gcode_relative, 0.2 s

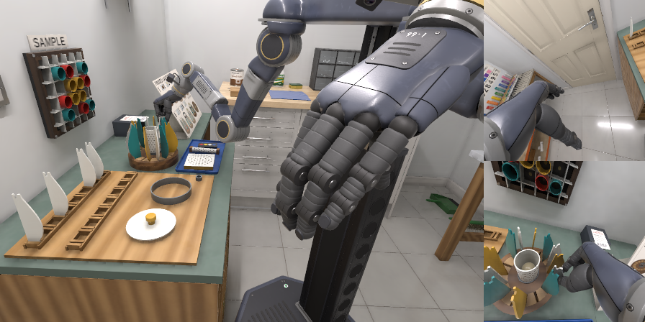R 341 -604 132, 18 21 -96, 68 -74 -4, 0, tips 15 34 125, 17 51 126, 7 45 63, -10 43 56, -22 41 51. L 361 311 359, 0 0 -100, -100 0 0, 96, tips 15 12 123, 21 -106 124, 4 -106 125, -13 -107 122, -28 -104 102. Base. Camera 537 449 485, -43 -79 -44, -89 46 5

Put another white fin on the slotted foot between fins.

T1 G91 G1 X0.1 Y-0.4 Z0.4 A0.0 B0.0 C0.0 S6.6
T1 M100 (thumb) -0.1 -5.2 -0.5
T1 M100 (index) -0.9 7.2 -0.3
T1 M100 (middle) 0.0 -0.6 3.0
T1 M100 (ring) 0.4 0.5 1.7
T1 M100 (little) -0.4 0.0 1.9
